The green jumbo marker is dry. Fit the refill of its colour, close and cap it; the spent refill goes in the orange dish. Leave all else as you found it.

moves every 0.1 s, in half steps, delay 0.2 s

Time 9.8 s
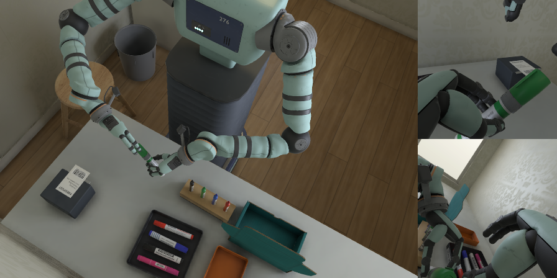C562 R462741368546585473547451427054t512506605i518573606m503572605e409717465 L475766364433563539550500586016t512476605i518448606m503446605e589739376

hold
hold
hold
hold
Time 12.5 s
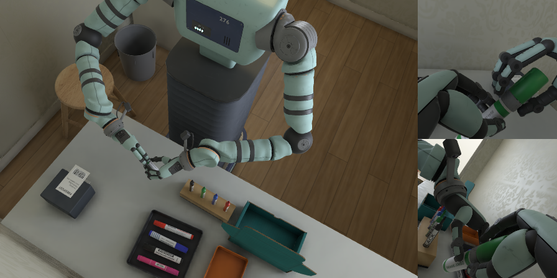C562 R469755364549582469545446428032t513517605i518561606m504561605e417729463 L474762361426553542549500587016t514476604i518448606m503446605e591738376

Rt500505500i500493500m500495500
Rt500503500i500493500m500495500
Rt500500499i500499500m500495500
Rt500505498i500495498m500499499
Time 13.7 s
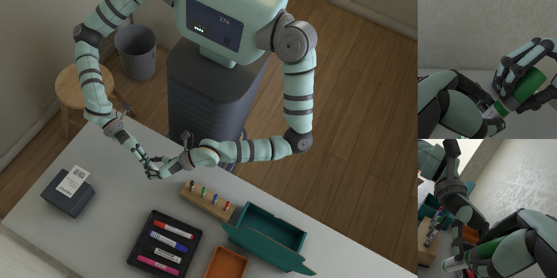C562 R469755364549582470545447428017t513522604i518552606m503553605e417729463 L474762361426553542549500587016t513476604i517447606m503447604e591738376

L501496502498502501500t503463482i500528486m501511496
Rt502519494 Lt504463480i500529485m501511495
L501498502500500500500
Lm500511495
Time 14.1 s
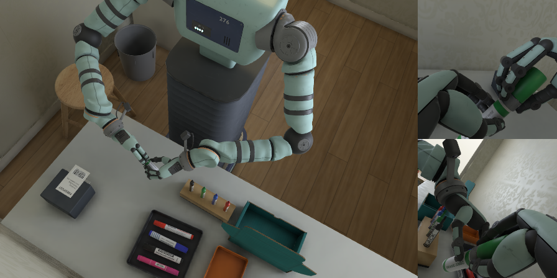C562 R469755364549582470545447428017t513522604i519551606m503552605e417729463 L474762361426553542550501587015t513475604i517448606m504447604e591738376

hold
hold
R501496502488480507500 L502496503
R501496502478460514500
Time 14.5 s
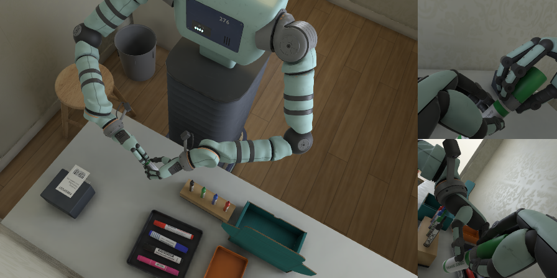C562 R469755364549582470545447428017t513522604i519551606m503553605e417729463 L474762361426553542550501587015t513475604i517448606m504447605e590738376

R501496502473454517500
R501496502470454517500
R501496502472452516500t497518495i499486495 L501498502502500499500
R501494502473452517500
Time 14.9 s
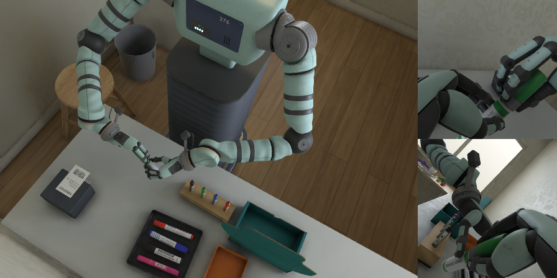C562 R469755364549582470564443449017t516523604i518552606m503552605e421731459 L474762361426553542550501587015t513475604i517448606m504447604e591738376

R501494502473454517500
R503496500475458516500
R501496502484474512500
hold
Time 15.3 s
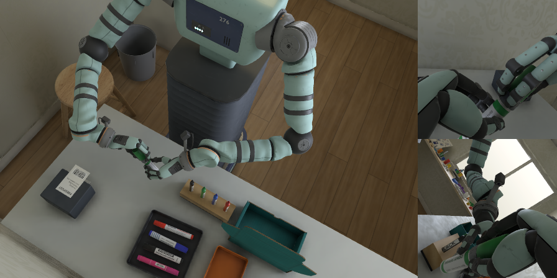C562 R469755364550582470584446493017t513522605i519551606m503552605e424729449 L474762361426553542550500587015t513475604i517448606m504447605e591738376

Lt503464481i499529485
R501496502500500500500
R501496502
R501496502498494501500 Lt502466483i498527486m500510495
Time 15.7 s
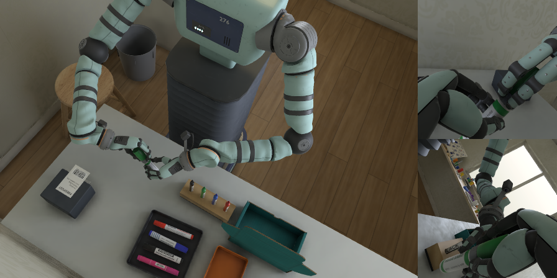C562 R469755364549582470586449502017t513523605i519551606m503552605e425727446 L474762361426553542550500587015t513475604i518448606m504447605e591738376

R500496500483468510500 Lt501472488i498523490m500508497
R500496500467442517500t499517495i498487495m501495498 Lt501475490i498521491m500507497
R502496499460430520500 Lt500478492i498519492m501506497
R502496499458428521500 Lt500480493i495518493m501506498
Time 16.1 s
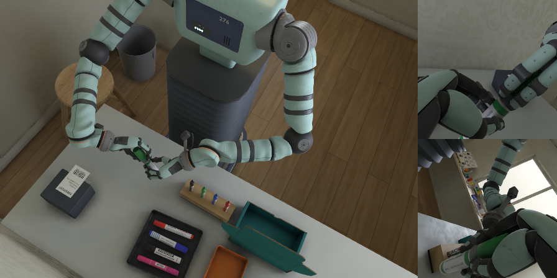C562 R469755364550582471586454521017t513523605i519552606m503552605e426725443 L474762361426553542549500587015t513475604i520447606m503447605e591738376

R502496499458428521500t500515496 Lt500481494i493517494m500505498
R501494502459428523500 Lt500482494i496516494
R501494502459428523500 Lt501483494m500504498
R501494502459426523500 Lt501483495
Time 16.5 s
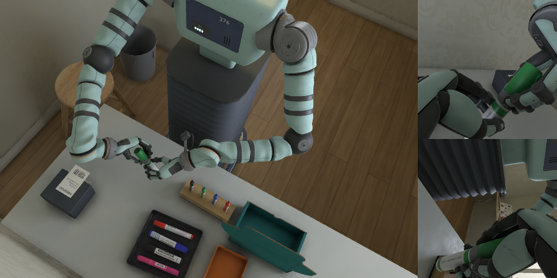C562 R469755364553580474565481574017t512523605i519552606m504553606e433716429 L474762361426553542549499587016t512476604i519447606m504447605e591738376

R500494500459426523500 L500498503t501484495i500515494
R501494502463432520500 Li500515495
R500494503477458512500
R500494503491486504500 Lt502484495m500503499
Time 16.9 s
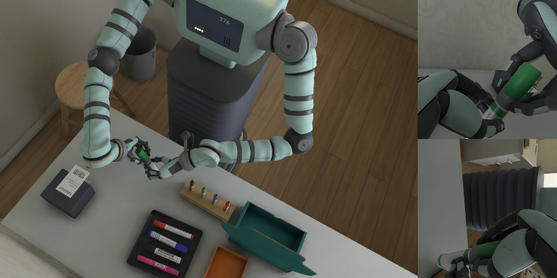C562 R469755364554582478516515598017t512522605i519552606m504553606e439710422 L474762361426553542550500587016t512476604i518448606m504447604e591738376

hold
hold
R500496503500500500500
hold
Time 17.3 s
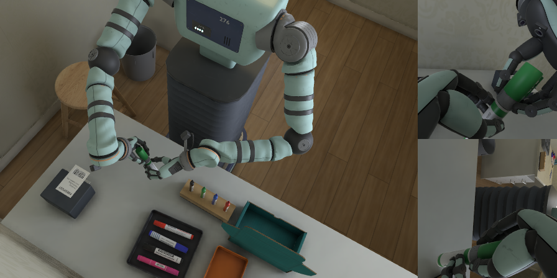C562 R469755364553582479503523597017t512522605i519552606m504553606e439710422 L474762361426553542550500587016t512476604i518447606m504447605e591738376

Rt502516495i498488495
hold
Rt502513497i499490497m500495498 Lt503483495i499515494
R500496503502504499500t500506499i500495499m500498499 Lt503482495i499516494m500505499
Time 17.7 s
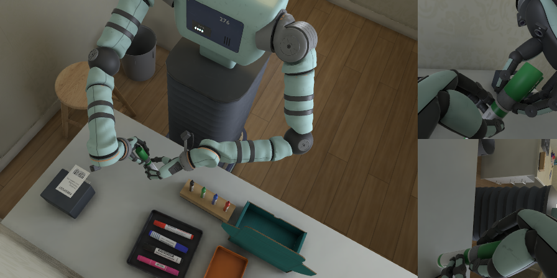C562 R469755364553582479503522597017t512522605i518552606m504553606e440710422 L474762361426553542550500587016t512476604i518447606m504446605e591738376

R501496502503510498500t499500500i501500500m500501500
R501494502503508498500t499499500i500501500m500501500 Li498516494m500505498
R500496503503506498500t500498500i500501500m500502500
R500496503518532491500t500497500i500501500m500502500
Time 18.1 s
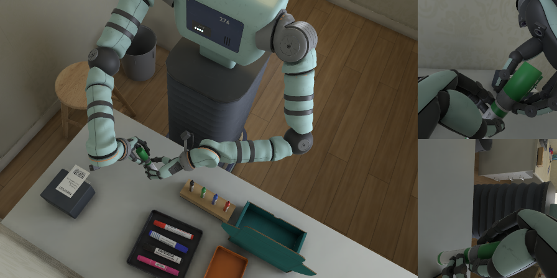C562 R469755363553582479507521598020t512521605i519553606m504555606e439710422 L474762361426553542550500587016t512476605i519448606m504447605e591738376

R501498504540570480500t500495500i500504500m500505500
R499498506551590475500t500493500i499511499m500508500
R498498507553594474500t501496499i499512498m500507499 Lt504481494m500503498
R499498506551594472500t501498500i499507499
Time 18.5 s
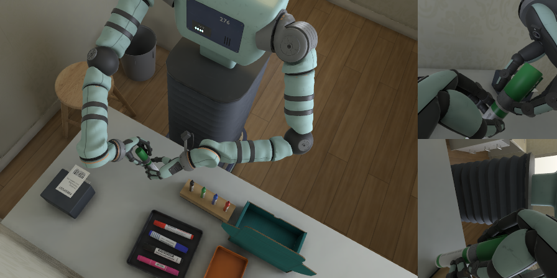C562 R470755363553581476543498590027t512518605i519557606m504558606e438711423 L474762361426553542550500587016t512476605i518448606m503447605e591738376

R499498506551596472500i500501500
R502496506554596472500
R502496506554594472500i500498500
R501498504551596472500
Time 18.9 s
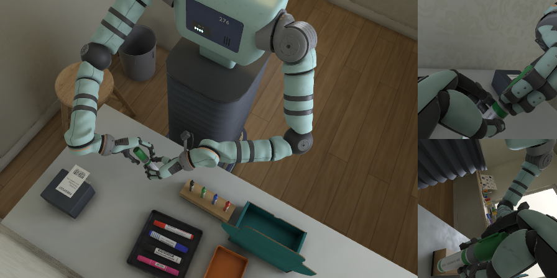C562 R469755364550582472586458531037t513515605i518565605m504564605e430722436 L474762361427553542550500587016t512476605i518448606m503447604e591738376

R502498503550596473500e469530590
R502496503548588474500
R502498503545580477500
R505498504542576479500e468478531
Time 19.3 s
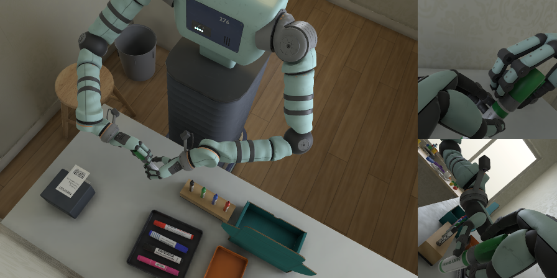C562 R469755364546584471573446459037t513515605i518564605m504564605e422731456 L474762361427553542550500587016t512476605i518448606m503447604e591738376

R508496504537570480500e509520526
R507494502536568478500e547560520
R503496500542576479500
R500496497548588477500
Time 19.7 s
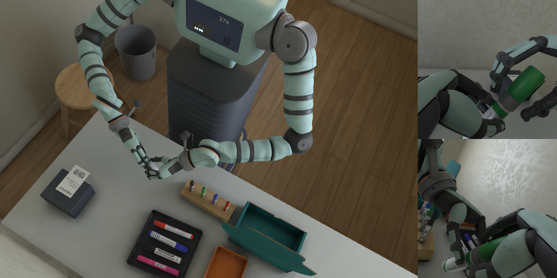C562 R470755364544586474521462410037t513515605i518564605m504564605e418730464 L474762361427553542550500587016t512476605i518448606m503447604e590738376

R498496497552596476500
R499496498554598475500
R500496500543576481500
R501496502521536492500
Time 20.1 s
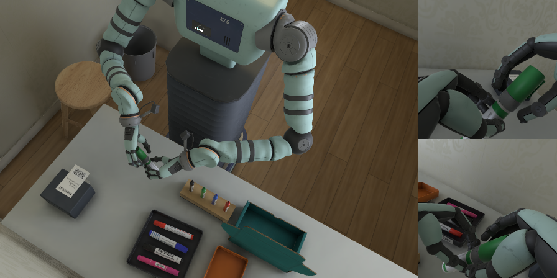C562 R470755364543587476463494408037t513515605i518564605m504564605e434743462 L474762361427553542550500587016t512476605i518448606m503447604e590738376

hold
hold
hold
R500498503
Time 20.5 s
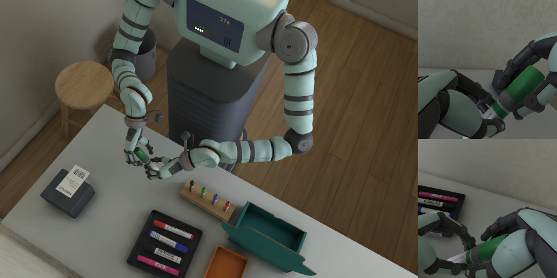C562 R470754364544587478434515427037t513515605i518564605m504564605e444746455 L474762361426553542550500587016t512476605i518448606m503447604e590738376

hold
R500498503 Lt504480494m500502500
hold
R500498503
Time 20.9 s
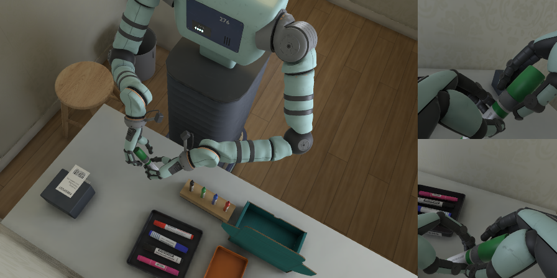C562 R470755364543587478434515426037t513515605i518564605m504564605e444746455 L474762361427553542550500587016t512476605i518448606m503447604e590738376

hold
hold
R498500501498500497500t500506499i500495500m500495500
R496504501495502496500i500490500m500490500
R496502501496502498500i500495500m500495500
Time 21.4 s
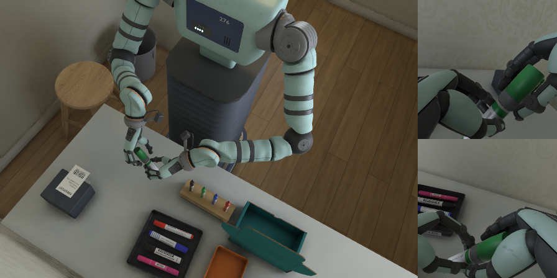C562 R470755364543587478434515426037t513515605i518564605m504564605e444746455 L474762361427553542550500587016t512476605i518448606m503447605e590738376

Rt500504500i500496500m500495500
Ri500497500m500497500
R502498503496494501500t500503500
R502498503482466509500i500499500m500500499
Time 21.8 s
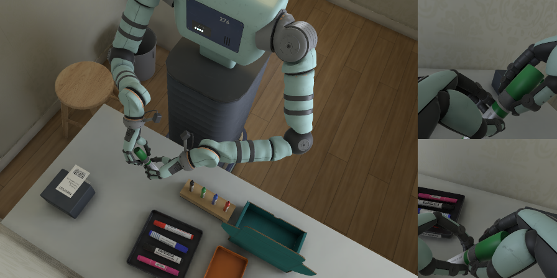C562 R469756364545586476434514427024t513520604i518557605m504557605e443746456 L474762361427553542550500587016t512476605i518448606m503447605e590738376

R502496503466434518500t500509498i499495498m500499499
R501494504458420521500t501515496i499491497m500497499
R501494504457418522500i499489497m500496499
R502496503457416522500t501515496i500487497m500494499e432448513
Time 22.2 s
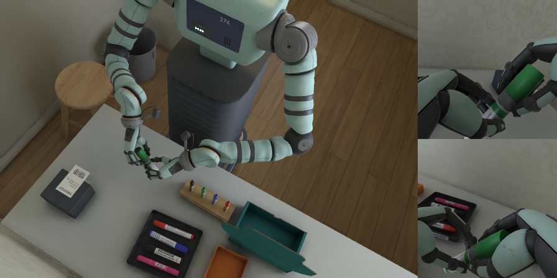C562 R470756364545586476454499411020t513522604i518556605m504555604e436744461 L474762361426553542550500587016t512476605i518448606m503447605e590738376

R502496503457416522500i500487496
R501494502457418522500e457448482 Lt506481494m500504499
R498494501457420522500m500495498
R500494500455418520500t502515495
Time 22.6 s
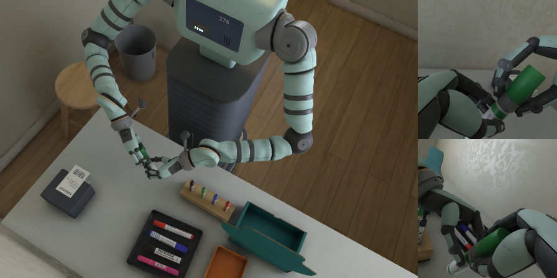C562 R470755364545586477518466408018t512524604i518555605m503554605e421733464 L474762361427553542550500587016t511476605i518448606m503447605e590738376

R504494502455416520500i499489496
R505494504455418520500
R502494503457418522500
R502494503457418522500
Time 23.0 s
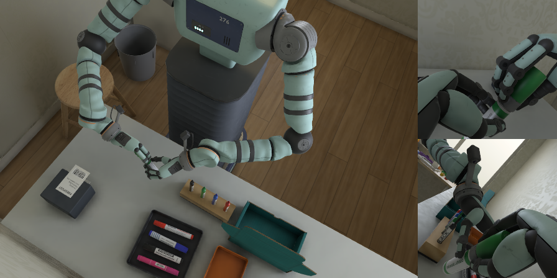C562 R469755364545586476571449451018t512523604i518554605m503553605e422730456 L474762361427553542550500587016t513477605i518448606m503447605e590738376

R502494503458418524500
R502494503456418525500
R502496503456418525500
R502496503459418525500
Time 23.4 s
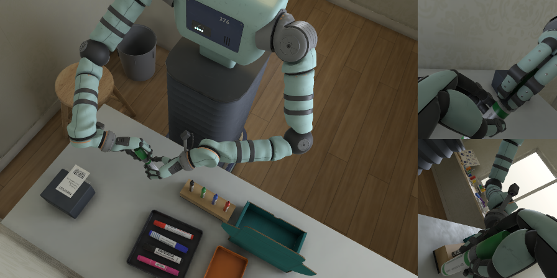C562 R469755364546585476589458519018t512523604i517554605m503552605e428724440 L474762361426553542550500587016t513477605i518449606m503448605e591738376

R501496504459418525500
R501496504456418525500
R501496504461424524500
R501496504475454516500
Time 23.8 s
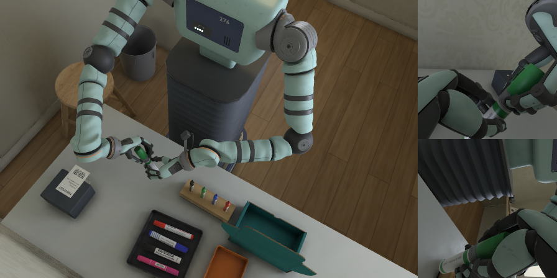C562 R470755364546585476562488578018t513523604i517554605m503552604e435714427 L474762361426553542550500587016t513477605i518449606m503448605e591738376

R501496504490484507500
hold
R500496503
Rt501513497i500492498m500498499
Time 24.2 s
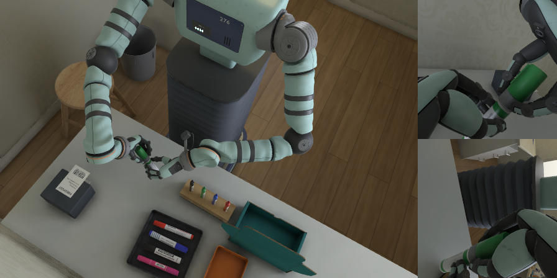C562 R470755365546586476530511595018t513523604i517554605m503552604e437712424 L474762361426553542550500587016t513477605i518449606m503448605e591738376

R502496503504506499500t500504499i500497499m500499499 Lt503480493m501502499
R501496504506510498500t500499500i500501500m500501500
Rt500499500i500501500
R500496503503510498500t500499500i500502500m500502500
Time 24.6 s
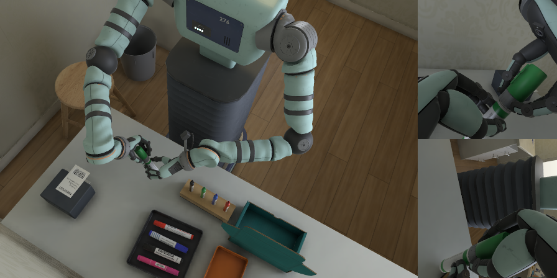C562 R470755364546586476531509595018t513522604i518554605m503552604e437711423 L474762361426553542550500587016t513477605i518449606m503448605e591738376

R500496503519540489500t500498500i500503500m500503500
R500496503537572480500t500495499i500506500m500508500
R500498503547586476500t500493500i500506500m500509501
R501498502545588474500t500495500i500505500
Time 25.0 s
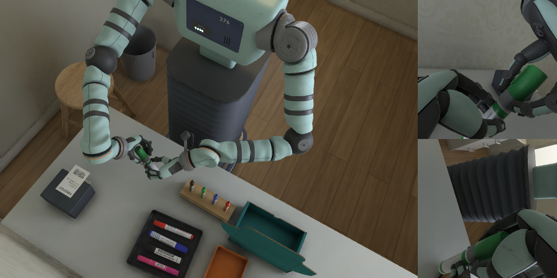C562 R470755364545586476546501589023t513520604i518556605m503554604e436712425 L474762361426553542550500587016t513477605i518448606m504447605e591738376

R500496503545588474500t500499500
R500496503545590474500t500501500
R500498503545590474500i500501500e467544579
R500498503547590473500m500501500
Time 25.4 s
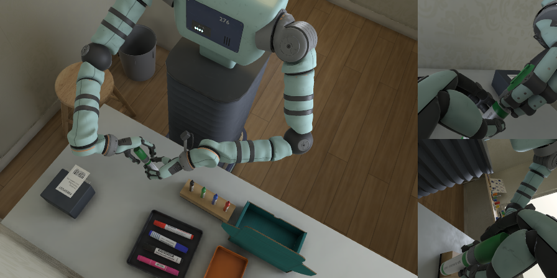C562 R470755364545586476584468544036t513514604i518562605m503562605e430721436 L474762361427553542550500587016t513477605i518448606m504447605e591738376

R501498502545590474500
R501498502545588474500
R501498502544584475500
R501498502542580479500e469486538
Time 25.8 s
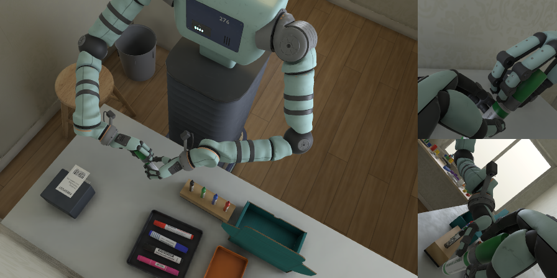C562 R470755364545586477580449469036t513515604i518563605m503563605e423730453 L474762361427553542550500587016t513477605i518448606m504447605e591738376

R505496504539576479500e497512530
R505496504538576477500e532546523
R501496502541580477500
R499496498543586478500
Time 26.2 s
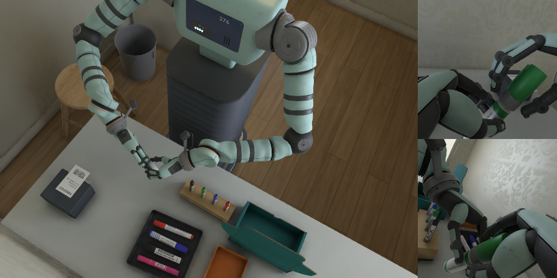C562 R470755364545586477527462411036t513515604i518563605m503564605e418730463 L474762361427553542550500587016t513477605i518448606m504447605e590738376

R497498500548592477500
R498498501548592477500
R498498501539574481500
R501498502520538493500
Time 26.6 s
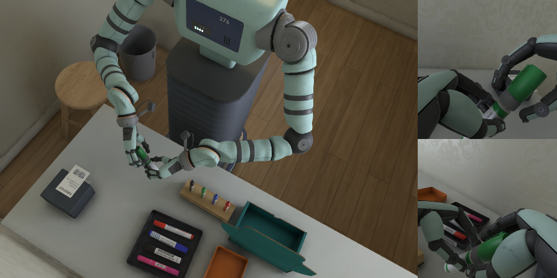C562 R469755364546585477462495408036t513515604i518563605m503564605e431741462 L474762361427553542550500587016t513477605i518448606m504447605e590738376

hold
R500496503
R498496504500500500500
R500498503
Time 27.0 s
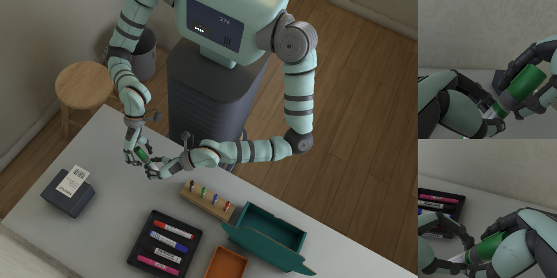C562 R469755364545586476434514426036t513515604i518563605m503564605e440745456 L474762361426553542550500587016t513477605i518448606m504447605e590738376

Rt500502500i500499500m500498500
R501500502t500505500i500493500m500495500
R498500501498502501500i500491500
R497500502t500504500i500496500m500495500
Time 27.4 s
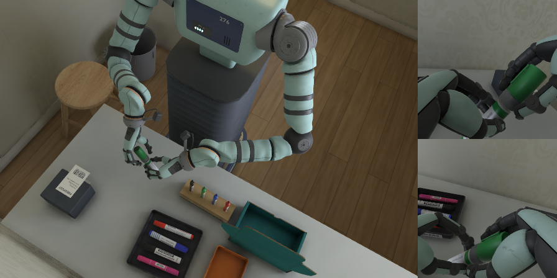C562 R469755364545586476434514426035t513515604i518563605m503563605e440745456 L474762361427553542550500587016t513477605i518448606m504447605e590738376

R500498503499500498500t500503500i500496500m500495500
Rt500503500m500495500
R501498502498496501500t500503500
R501496502483468510500t500499500i499500500m501500500
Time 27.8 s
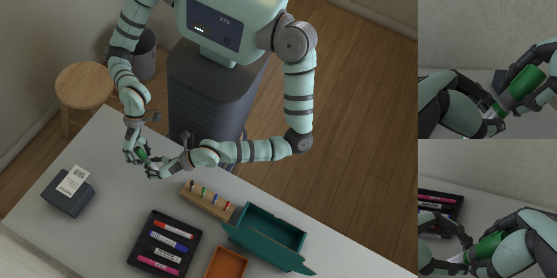C562 R469755364545586475433514427024t513520604i518556605m503557605e440745457 L474762361427553542550500587016t513477605i518448606m504447605e590738376

R502496503467436519500t500506499i500496499m500499499
R501496504459422523500t501512497i500492498m500497499
R501494504457418522500t501517495i500489496m500495498
R502494503455416523500
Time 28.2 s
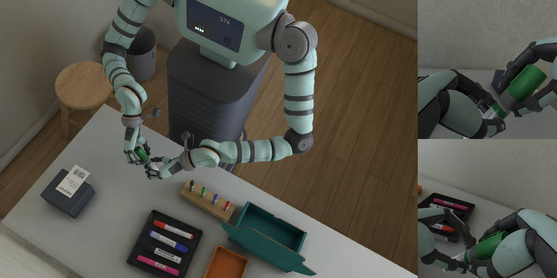C562 R469755364545586475453499412021t513521604i517556605m504555605e433743461 L474762361426553542550500587016t513477605i518448606m504447605e590738376

R502496503457416522500i499488496m501494498e431428494 Lt505480493
R500496503458422521500t501515496
R498494501461428521500
R498492501461428521500m500494498
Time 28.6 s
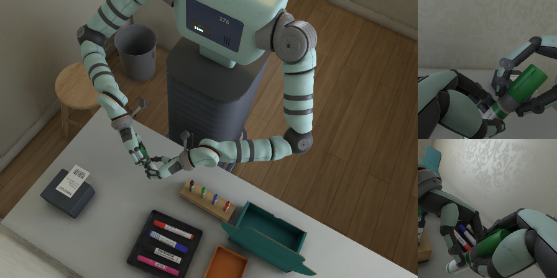C562 R470755365545586476516466407017t513524604i518554605m503554605e418730464 L474762361427553542550500587016t512477605i518449606m504447605e590738376

R502492503458422521500
R504494505455418520500
R504494502455418523500
R504494502456418525500
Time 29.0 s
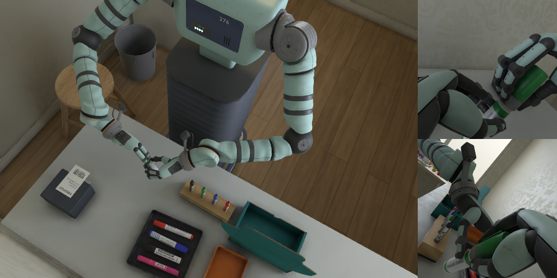C562 R469755365545586475566450445018t512523604i518554605m503553605e419728457 L474762361426553542550500587016t513477605i518449606m504447605e590738376

R502494503458418524500t503516495i500490497
R502494503458418524500
R504496505457418526500
R501496504457420526500
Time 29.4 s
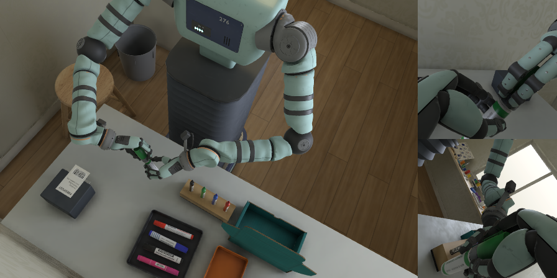C562 R469755365546585474589456512018t512523604i518553605m503553605e425724442 L474762361426553542550500587016t514477605i518449606m504447605e591738376

R501496504457420526500
R501496504457418526500
R499496506459418528500t501515496i499492498m500497499
R501496504468440521500
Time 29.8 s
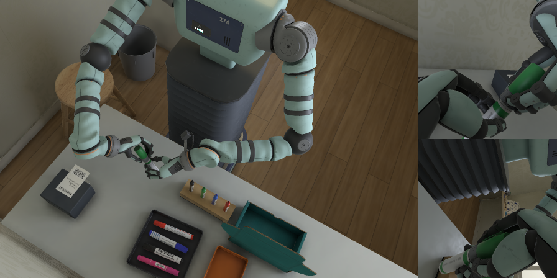C562 R470755365546585474567486573017t514523604i518553605m503552605e432715429 L474762361426553542550500587016t514477605i518449606m504447605e591738376

R500496503487474510500t500514496
R498496504498494504500t500513496
Rt500512497i499493498m501498499
Rt500510497
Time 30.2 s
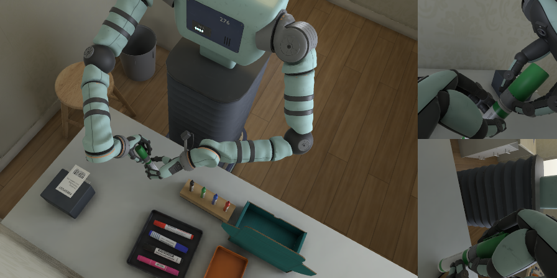C562 R470754365546585475531511595018t514523604i518554605m503552605e436711424 L474762361426553542550500587016t513477605i518449606m504447605e591738376

R501496504503504500500t500505499i500497499m500499500
R501496504504510499500t500501500i501500500m499500500
R501498504504510499500t500499500i500501500m499501500
Rt500499500i500502500m500502500
